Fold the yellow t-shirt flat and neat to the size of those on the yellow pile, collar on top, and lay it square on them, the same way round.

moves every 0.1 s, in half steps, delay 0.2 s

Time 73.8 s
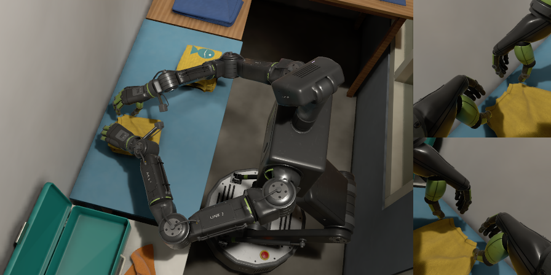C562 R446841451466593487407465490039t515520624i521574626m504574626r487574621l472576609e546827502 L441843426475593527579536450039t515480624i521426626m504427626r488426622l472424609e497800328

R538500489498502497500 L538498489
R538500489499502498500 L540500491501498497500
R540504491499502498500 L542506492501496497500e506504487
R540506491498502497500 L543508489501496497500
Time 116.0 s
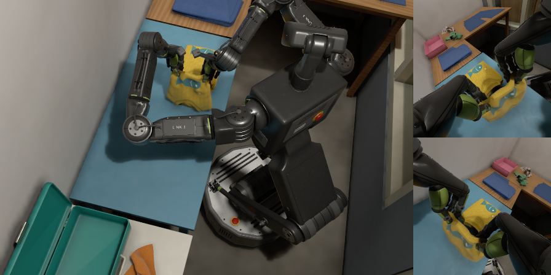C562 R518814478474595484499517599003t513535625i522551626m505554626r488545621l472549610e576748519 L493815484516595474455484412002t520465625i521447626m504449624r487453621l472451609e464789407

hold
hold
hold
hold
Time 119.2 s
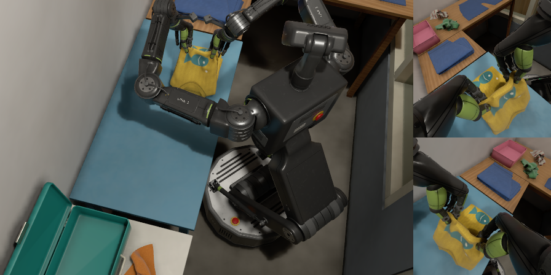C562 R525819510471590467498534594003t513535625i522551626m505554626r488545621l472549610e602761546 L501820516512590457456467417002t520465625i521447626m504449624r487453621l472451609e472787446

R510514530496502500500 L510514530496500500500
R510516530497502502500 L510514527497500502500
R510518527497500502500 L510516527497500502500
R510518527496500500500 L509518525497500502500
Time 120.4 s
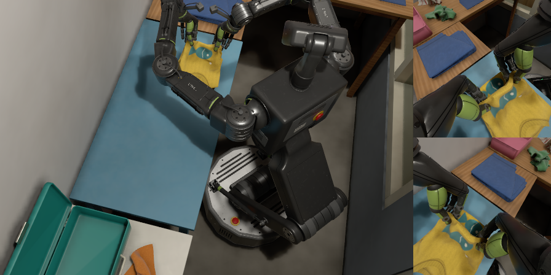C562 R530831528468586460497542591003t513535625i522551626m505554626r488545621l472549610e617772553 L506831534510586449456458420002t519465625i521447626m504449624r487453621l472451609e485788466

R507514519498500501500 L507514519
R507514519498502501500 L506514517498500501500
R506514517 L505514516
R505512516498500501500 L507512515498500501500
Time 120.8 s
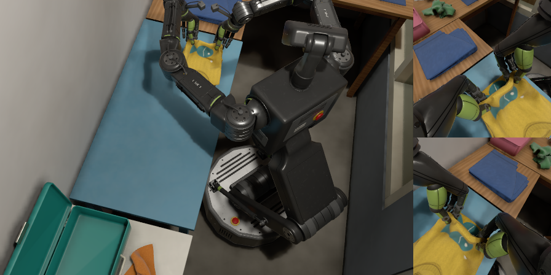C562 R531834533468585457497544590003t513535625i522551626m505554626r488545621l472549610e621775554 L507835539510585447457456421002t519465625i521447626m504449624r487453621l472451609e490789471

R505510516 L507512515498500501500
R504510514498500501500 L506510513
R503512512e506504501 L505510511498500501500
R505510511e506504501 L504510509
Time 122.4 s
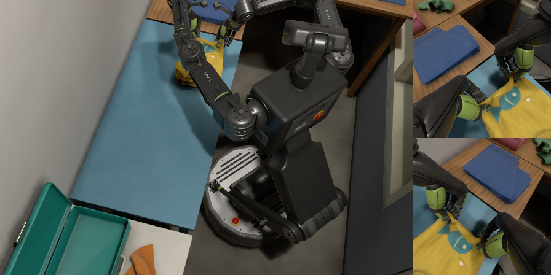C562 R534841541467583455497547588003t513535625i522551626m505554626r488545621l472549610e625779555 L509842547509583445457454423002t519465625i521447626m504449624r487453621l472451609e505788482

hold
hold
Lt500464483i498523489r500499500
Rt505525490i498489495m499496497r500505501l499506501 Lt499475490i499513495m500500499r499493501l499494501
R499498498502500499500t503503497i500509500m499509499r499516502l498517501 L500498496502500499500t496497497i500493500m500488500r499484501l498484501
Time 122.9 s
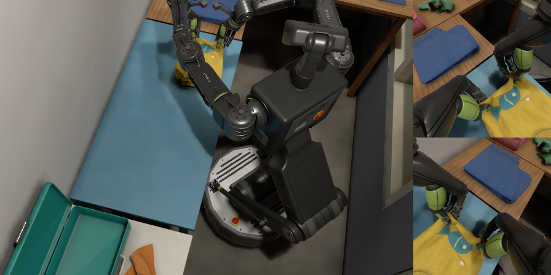C562 R533841540467583455497547588003t513535625i522551626m505554626r488545621l472549610e625779555 L509841546509583445457454423002t519465625i521447626m504449624r487453621l472451609e504789481

Rt502486500i500519500m499514500r499527502l500524500 Lt495513500i500482499m500480501r500475502l500477500
R499496498503500501500t502483500i500518499m500513499r500520500 L501498497503500501500t496517500i500481498r500483500l501483500
R501496497504500500500t501483501i500516499m500512500r501508499l502509499 L502498496503500501500t498516500i500484498m500488500r501492499l501491499
Rt500494500i500506499m500506500r501505499l501504499 L502498496504500500500t500506500i500494500m500495500r501496499l501495499
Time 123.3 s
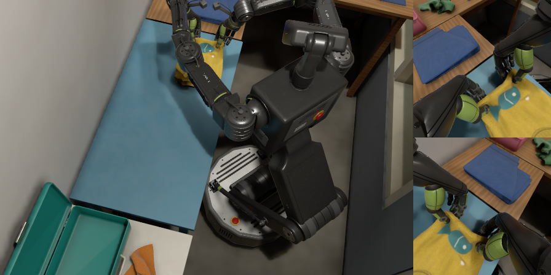C562 R533841540467584456497546589027t515526624i521568626m504567625r487569622l471572610e624778555 L509842546509584446457455422027t515474624i521432626m504431625r487430623l471430610e503789481

R499498498502500499500t500499500i500501500 L501496497t500501500m500498500
R500498500504500500500 Li500502500
Rt500501500 L501496497503500498500t500499500
Li500501500
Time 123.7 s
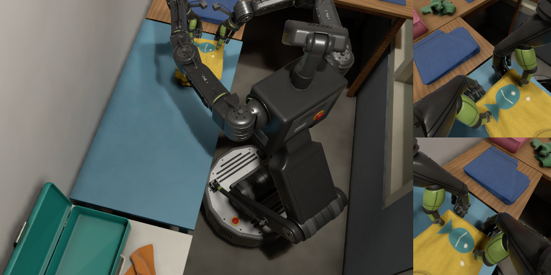C562 R533841541468585457497544590039t515520624i521574625m504573625r488573622l472576609e624778555 L509842546509585448457456421039t515480624i521426625m504427625r488427622l472425609e501790479

R501496497502500499500 L500498496503500501500
R499496498503500498500 L501498497503500501500
hold
R501498497503500501500 L501498497502500499500
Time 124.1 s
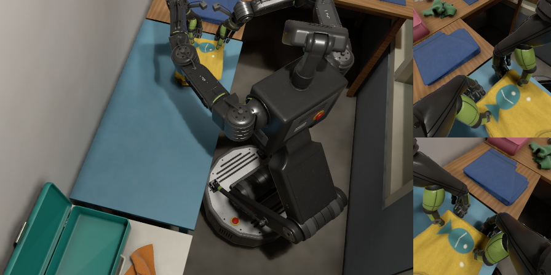C562 R533841541468586459497542591038t515520624i521573625m504573625r488574622l472576609e624778555 L509842547510586449456458420038t515480624i521427625m504427625r488427622l472425609e500790478

hold
L501496497502500499500
hold
hold
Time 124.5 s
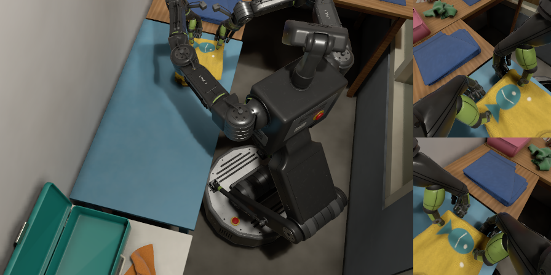C562 R533841541468586460497541591038t515520624i521573625m504573625r488574622l472576609e623777555 L509842547510586450456459420038t515480624i521427625m504427625r488427622l472425609e499790478

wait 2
R499496498 L501494494
R499494498
R501494497 L500492496
L500494496
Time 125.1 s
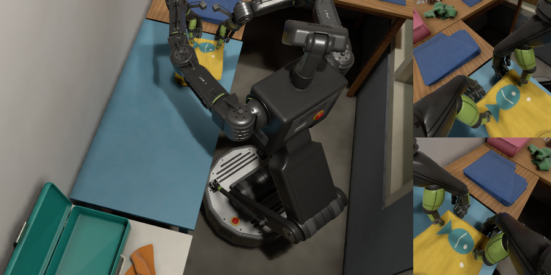C562 R533841541468586460497541591038t515520624i521573625m504573625r488574622l472576609e623777555 L509841547510586450456459420038t515480624i521427625m504427625r488427622l472425609e499790478

R500496496 L498496494
L500498493
R498498494 L499498491
R497498492 L499498491
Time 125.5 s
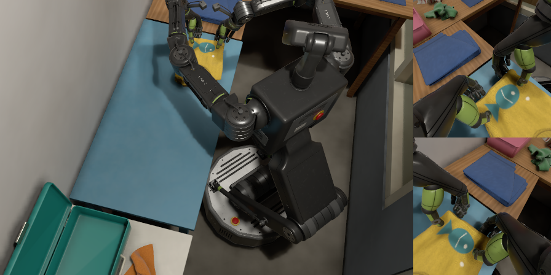C562 R533840541468586460497541591038t515520624i521573625m504573625r488574622l472576609e623777555 L509841546510586450456459420038t515480624i521427625m504427625r488427622l472425609e498790477

R498498489 L499498491
R497498488 L499498491
R497498488 L496498491
R495498489 L496498491
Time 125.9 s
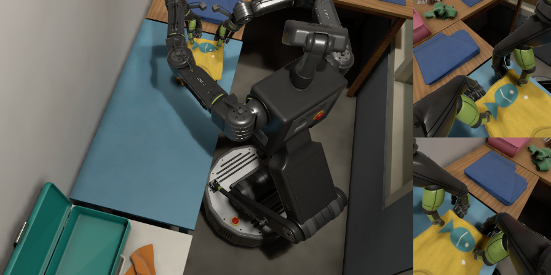C562 R533840539468586460497541591038t515520624i521573625m504573625r488574622l472576609e622777555 L508841545510586450456459420038t515480624i521427625m504427625r488427622l472425609e496791476

R496498491 L498498489
R497498492 L499498491
R499498491 L500498493
hold
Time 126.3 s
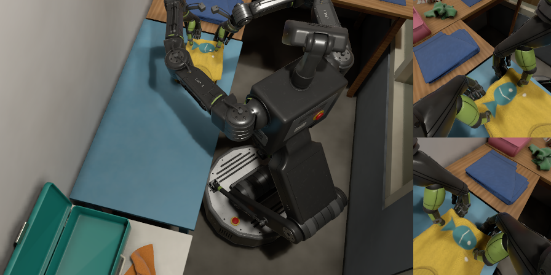C562 R532840538468586460497541591038t515520624i521573625m504573625r488574622l472576609e621777555 L508841543511586450456459420038t515480624i521427625m504427625r488427622l472425609e494791474

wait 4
L499498498
hold
hold
hold
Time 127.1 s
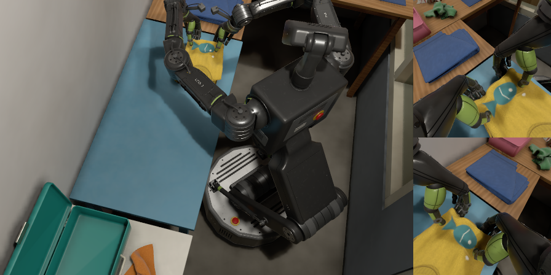C562 R532840537468586460497541591038t515520624i521573625m504573625r488574622l472576609e621777555 L508841543511586450456459420038t515480624i521427625m504427625r488427622l472425609e494791474

R501498502 L502498499
R502496503502500499500 L500498500503500501500
R503496505 L501498502
R502496506 L502496503
R503496508502500499500 L505494504502500499500
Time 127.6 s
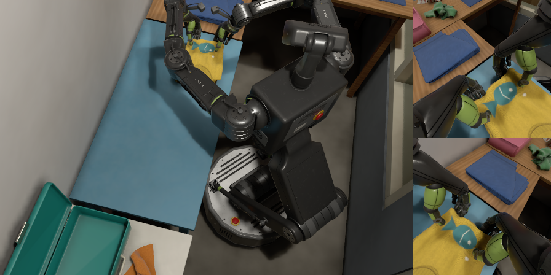C562 R532840538469587461497540591038t515520624i521573625m504573625r488574622l472576609e621777555 L508841544510587451456460420038t515480624i521427625m504427625r488427622l472425609e494791474

R503494505 L505492504
R502492503504500500500 L502492503504500500500
R501490502 L501490502
R502488499504500500500 L502488499504500500500
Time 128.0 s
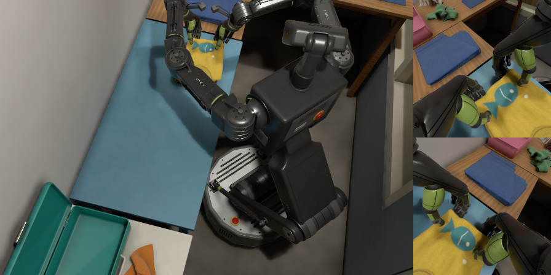C562 R533840539469587461497540592038t515520624i521573625m504573625r488574622l472576609e622777555 L508840545511587452456461419038t515480624i521427625m504427625r488427622l472425609e495791475

R501482497506500498500 L502484496506500498500
R500474496506500498500e492476495 L500476493506500498500
R498468494506500498500e492474495 L497468492506500498500
R499464491508500497500 L499462491508500497500
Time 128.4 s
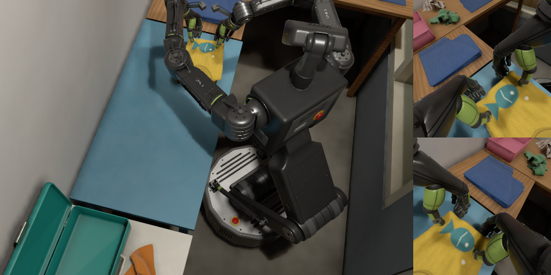C562 R533837540470589465498536593038t515520624i521573625m504573625r488574622l472576609e621773554 L508837546511589456456464418038t515480624i521427625m504427625r488427622l472425609e493790473

R498462489508500497500 L499460491508500497500
R498464489508500497500 L499466491508500497500
R499466491506500498500 L498466489506500498500e485486488
R498466489506500498500 L500466488506500498500e484482486
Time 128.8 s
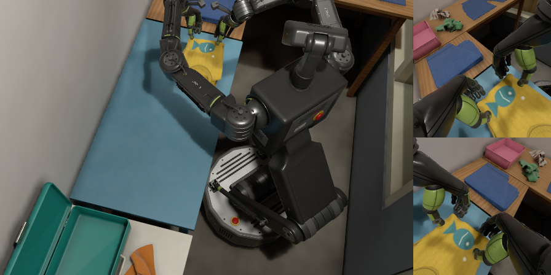C562 R533830539471591470498531595038t515520624i521573625m504573625r488574622l472576609e620770553 L508831545512591460455469416038t515480624i521427625m504427625r488427622l472425609e490789471

R499468487506500498500 L499466487506500498500
R496468483506500498500 L497468485506500498500
R496470483506500498500 L496470483506500498500
R495468482506500498500 L497470481506500498500
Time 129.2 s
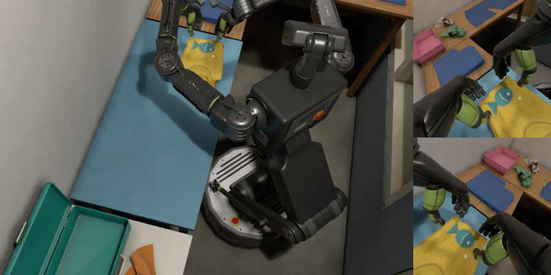C562 R532823537472592474499527596038t515520624i521573625m504573625r488574622l472576609e618765552 L508824543513592464455474415038t515480624i521427625m504427625r488427622l472425609e486786467

R497470481504500500500 L496470479504500500500
R496472479504500500500 L496470479504500500500
R496472479504500500500 L497472481503500498500
R496474479504500500500 L496474479503500498500
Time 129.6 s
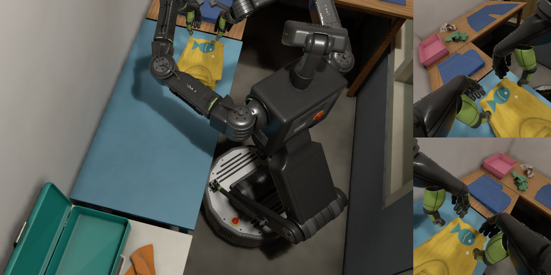C562 R531817534473594478499522597038t515520624i521573625m504573625r488574622l472576609e615761551 L507818540514594468455478414038t515480624i521427625m504427625r488427622l472425609e482784462

R497476481504498500500 L496476479504500500500
R497478481503498498500e488480489 L497478481504500500500
R498480482 L498480482
R498480482503500501500 L499482484502500499500
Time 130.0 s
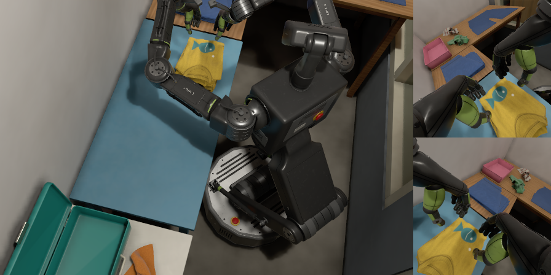C562 R530812529473595482499519598038t515520624i521573625m504573625r488574622l472576609e611756548 L506812535515595472455481413038t515480624i521427625m504427625r488427622l472425609e478783457

R499482484503500501500 L499482484
R499486487 L497486485502500499500
R498488489502500499500 L500488488
R500492493 L500492493
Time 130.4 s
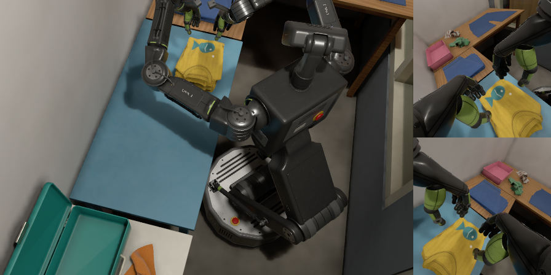C562 R530808527474595483499517599038t515520624i521573625m504573625r488574622l472576609e610754546 L505809532516595473455483413038t515480624i521427625m504427625r488427622l472425609e476783455

hold
R502498499
hold
hold
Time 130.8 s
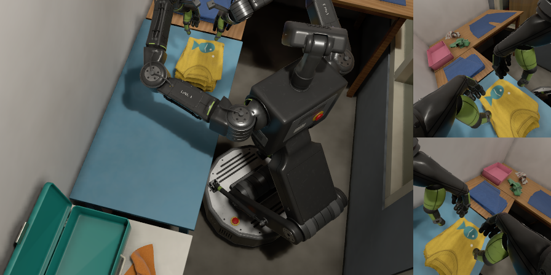C562 R529807525474595484499516599038t515520624i521573625m504573625r488574622l472576609e608753546 L505807531516595474455483412038t515480624i521427625m504427625r488427622l472425609e475782454

hold
hold
R504498500 L503498501
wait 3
R503504505 L504502502
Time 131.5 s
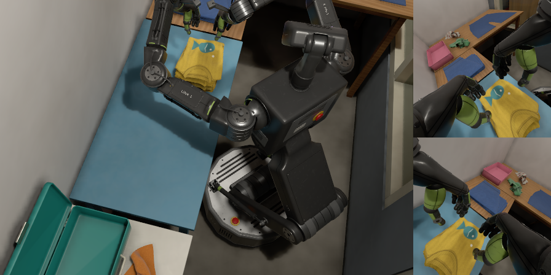C562 R529807525474595484499516599038t515520624i521573625m504573625r488574622l472576609e609753546 L505808531516595474454483413038t515480624i521427625m504427625r488427622l472425609e476782454

R505508511498500501500 L505506508
R507512515 L507510515498500501500
R506512517498500501500 L506512517497500502500
R506514517497500502500 L507514519
R507516519496500500500 L507516519497500499500
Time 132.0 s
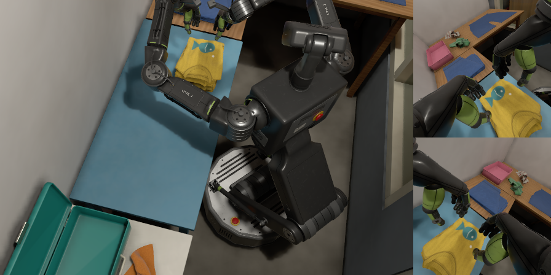C562 R530809527474595483499517598038t515520624i521573625m504573625r488574622l472576609e610755547 L505809533516595473455483413038t515480624i521427625m504427625r488427622l472425609e477783456

R507518519496500500500 L507518519496500500500
R507518522497500502500 L507518519497498502500
R507520522497500502500 L509520521497498502500
R510522522496500500500 L509522521496500500500
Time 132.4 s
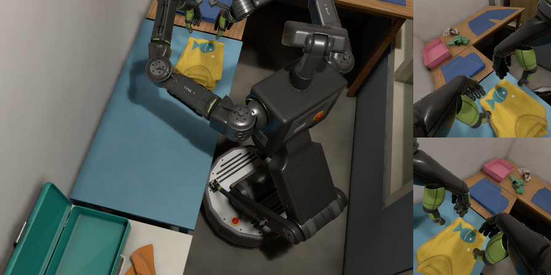C562 R531813532473594480499521598038t515520624i521573625m504573625r488574622l472576609e614759550 L507813538515594470455480413038t515480624i521427625m504427625r488427622l472425609e481784461

R507522522496500500500 L506524520494500502500
R507524522494500502500 L507524519494500502500
R506526517494498502500e517516508 L506524517494498502500
R507526515494498502500 L505526516495498503500
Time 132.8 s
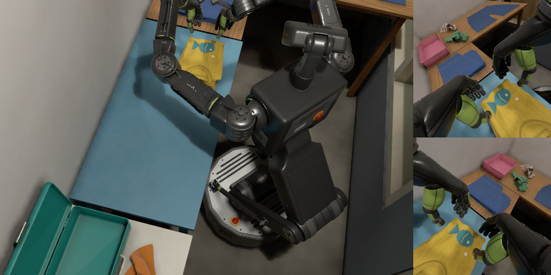C562 R532818537473593477498524597038t515520624i521573625m504573625r488574622l472576609e617762551 L508818542515593467455476414038t515480624i521427625m504427625r488427622l472425609e484784466

R506526513495500503500 L505526511497498502500
R505528511495500503500 L504528509496500500500
R504528509494498502500 L503528508494500502500
R503528508494498502500 L504530507492498503500
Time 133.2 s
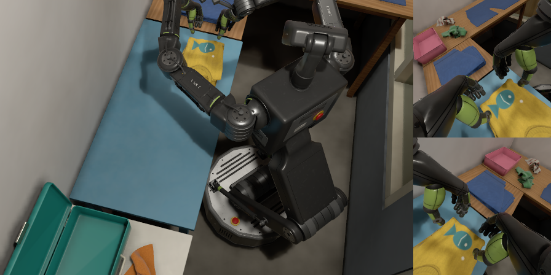C562 R533824540472592472497528596038t515520624i521573625m504573625r488574622l472576609e621766553 L509824546514592463457472414038t515480624i521427625m504427625r488427622l472425609e489786470

R504530507494500502500 L503530505492498503500
R503530505494498502500 L502528503494498502500
R503528505494498502500 L503526501494498502500
R500526504494498502500 L502526499494498502500
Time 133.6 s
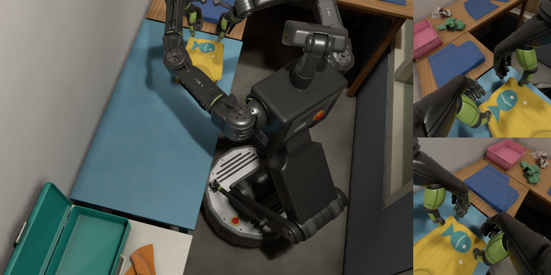C562 R534831542471590466496534594038t515520624i521573625m504573625r488574622l472576609e624772554 L509832548513589457458466416038t515480624i521427625m504427625r488427622l472425609e495788475

R501524502494498502500 L502524499494498502500
R501522502494500502500 L500522500
R502518499496500500500 L502518499497498502500
R501514497e500502500 L501514497
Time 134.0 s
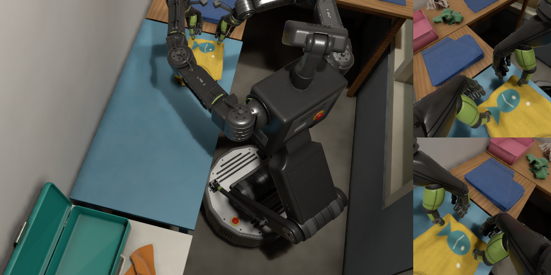C562 R534837543471587461494538592038t515520624i521573625m504573625r488574622l472576609e625777555 L509838548513587453459462417038t515480624i521427625m504427625r488427622l472425609e498790477

R501512497497500499500 L500512496497500499500e510498505
R498510497 L498510494497500499500
R498508497498498501500 L500506496498500501500
R500508496498498501500 L501508494498500501500
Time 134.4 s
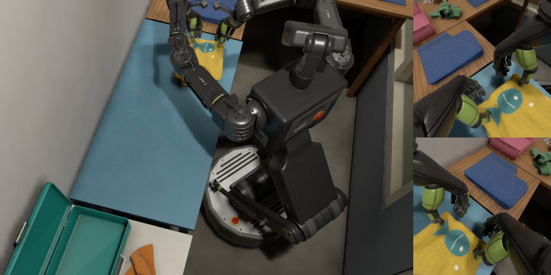C562 R534841543471586459494541591038t515520624i521573625m504573625r488574622l472576609e625777555 L509841548513586451460460418038t515480624i521427625m504427625r488427622l472425609e499790478

R501506497498500501500 L501506494
R500504496 L498504494498498501500
hold
L501498497500500500500
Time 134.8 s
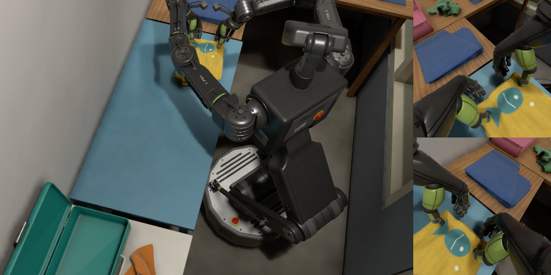C562 R534843543470586458493542590038t515520624i521573625m504573625r488574622l472576609e625778555 L509843548513586450460458418038t515480624i521427625m504427625r488427622l472425609e500791478

R501498497 L502498496
hold
hold
hold
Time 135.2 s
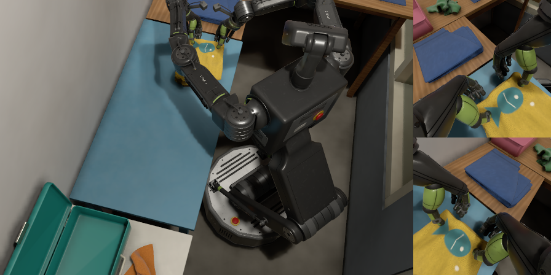C562 R534843543470586458493542590038t515520624i521573625m504573625r488574622l472576609e625779555 L509843548513586450461458418038t515480624i521427625m504427625r488427622l472425609e500791478

hold
L500498496
R498496497
hold
L500498496
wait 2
R501500497t500505500i500495500m500495500r500495500l500495500 Lt500495500i500505500m500505500r500505500l500506500
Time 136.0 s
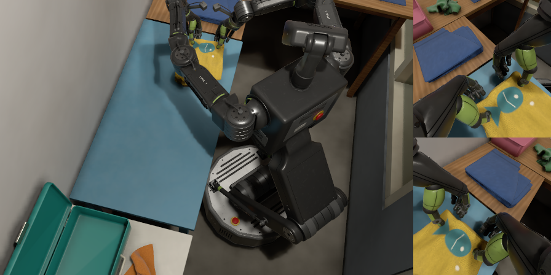C562 R534843543470586458493542590038t515520624i521573625m504573625r488574622l472576609e625779555 L509843547513586450461458418038t515480624i521427625m504427625r488427622l472425609e499791478

R501500494 L501498494
R500498493i500495500m500495500r500495500l500495500 L500498493i500505500m500505500r500506500l500506500
R498498494t500504500i500495500m500495500r500495500l500495500 Lt500496500i500505500m500505500r500506500l501505500
Rt500504500i500495500m500495500r500495500l500495500 L498498494t500496500i500505500m500505500r500506500l501505500
R500500496t500504500i500494500m500495500r500495500l500495500 L500498493t500496500i500505500m500505500r500506500l500505500
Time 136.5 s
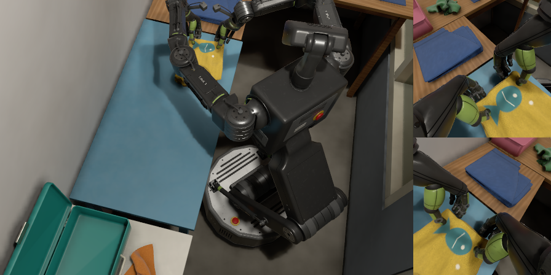C562 R534843542470586458493542590028t515525624i521568625m504568625r488568622l472570609e625779555 L509843547513586450461458418028t515475624i521433625m504432625r488433622l472431609e499791477

R500498496t500504500i500494500m500495500r500495500l500495500 L500498493t500496500i500505500m500505500r500506500l500504500
R500498493t500504500i500494500m500495500r500495500l500495500 L498498494t500496500i500505500m500505500r500506500l500504500
R498498494t500504500i500494500m500495500r500495500l501495500 L498498494t500496500i500505500m500505500r500506500l500505500
R498498494t500505500i500494500m500495500r500495500l501494500 L500500493t500495500i500506500m500505500r500506500
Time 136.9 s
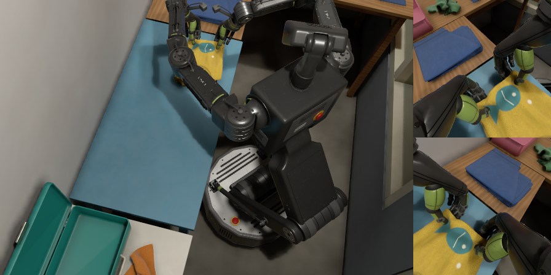C562 R534843542470586458493542590016t515529624i521560626m504561625r488562622l472564609e624779555 L509843546513586450461458418017t515470624i521439626m504439625r488440622l472437609e497791477

Rt500505500i500494500m500495500r500495500l500495500 L500500493t500495500i500506500m500505500r500506499l500505500
R498500494t500505500i500493499m500495500r500495500l500495500 Lt500495500i500506500m500505500r500506499l500505500
Rt500507500i500492499m500494500r500495500l500495500 L498498494t500494500i500507499m500505500r500506500l500505500
R501500494t500508499i500493498m500494499r500495500l500495500 Lt500492499i500508498m500506499l500505500
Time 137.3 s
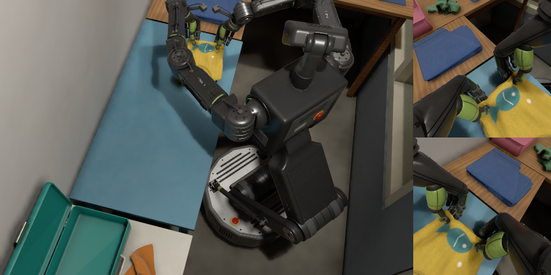C562 R533843541470586458493542590008t515533625i521555626m504556626r488555622l472557609e624779555 L509844545513586450461458418007t515467625i521445626m504444626r488448622l472443609e497792476

Rt500504499m500493499r500495500l500494500 L498500494t500496499m500507499l500505500
Rt501513497i499493498m500496498r500495500 Li499503499m500507499
Rt502527491i498488495m501494496 Lt501481494i499509497m500505497
Rt504539484i498482492m501491495 Lt503468488i498515494m501506495
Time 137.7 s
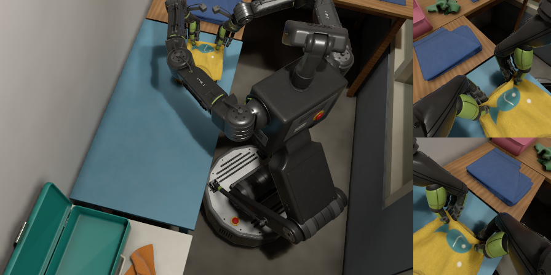C562 R533843540470586458493542590005t515530626i521550625m504551626r488550622l472550610e624779555 L509844545513586450461458418005t515468626i522448626m504448627r488452622l472450609e496792476

Rt505541481i498478490m501489495 L501498497t505459481i498520491m501509494
Rm501489494 Li497520490
hold
Li498521490
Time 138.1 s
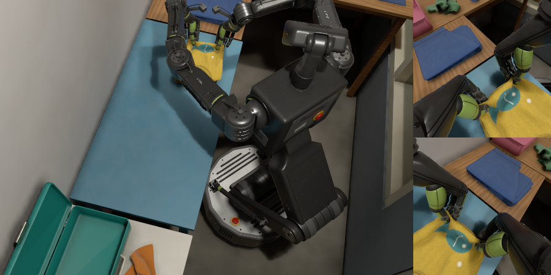C562 R533843540470586458493542590003t515534626i521551626m504552626r488548622l472549609e624779555 L509844545513586450461458418002t515465625i521448626m503447626r487452622l472451609e496792475

hold
hold
hold
Lm502511494
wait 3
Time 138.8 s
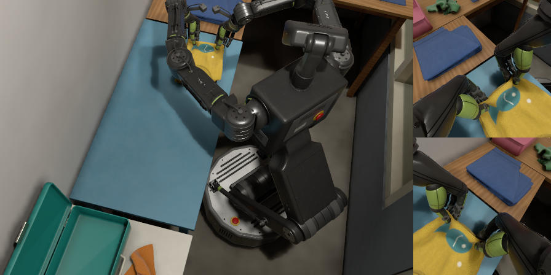C562 R533843540470586458493542590003t515534626i521551626m505552626r488548622l472549609e624779555 L509844545513586450461458418002t516463625i521447626m504447626r487451623l472451609e496792476

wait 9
R498492494 L498492494
R497484492 L498484489
R497478488 L497478488502500499500
R496476486502500499500 L499476487
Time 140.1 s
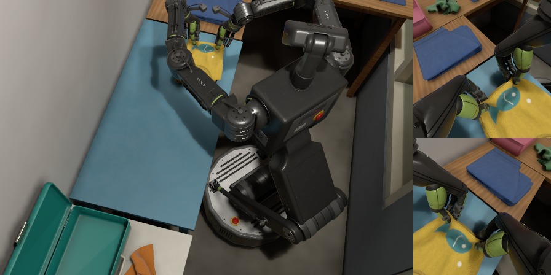C562 R533843540470586458493542590003t515534626i521551626m505552626r488548622l472549609e624779555 L509843545513586450461458418002t516463625i521447626m505447626r487452622l472451609e496792475

R496474486 L497474485502502499500
R496474486503500501500 L497474485503502501500
R496472486 L496472486
R496470483503502501500 L496470483502500499500
